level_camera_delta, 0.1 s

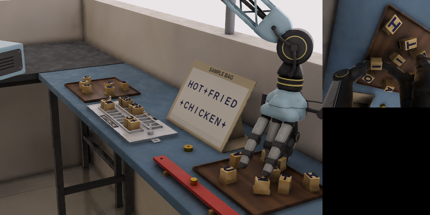R 291 499 1065, -8 99 -8, -66 -11 -74, 24, tips 0 -25 176, 30 111 168, 0 22 178, -30 113 166. Camera 535, 0 33 95, 100 0 0

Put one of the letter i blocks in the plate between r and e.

R500490500500500500485t500513496i500495503m500481493r500492505
